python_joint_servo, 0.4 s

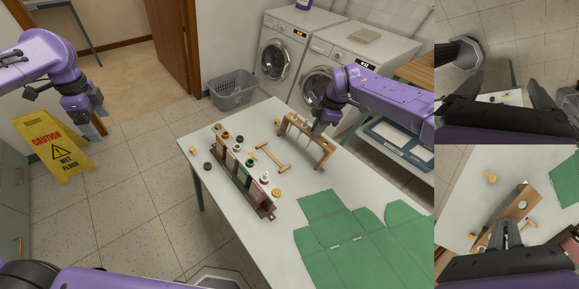R joints 108 31 54 61 90 91 84, 637 -284 143, 0 0 -100, -100 -1 0, 11. L joints 151 69 36 103 -35 -111 -11, 465 402 256, 0 0 -100, 95 31 0, 93. Torso joints 800. Base. Camera 125 10 650, 62 8 -78, 13 -99 0
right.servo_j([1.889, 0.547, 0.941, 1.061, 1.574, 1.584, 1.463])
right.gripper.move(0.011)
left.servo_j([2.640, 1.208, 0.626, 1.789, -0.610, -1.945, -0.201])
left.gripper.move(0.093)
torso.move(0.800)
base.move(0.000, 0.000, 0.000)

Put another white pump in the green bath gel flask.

right.servo_j([2.060, 0.506, 0.919, 0.992, 1.570, 1.815, 1.318])
right.gripper.move(0.000)
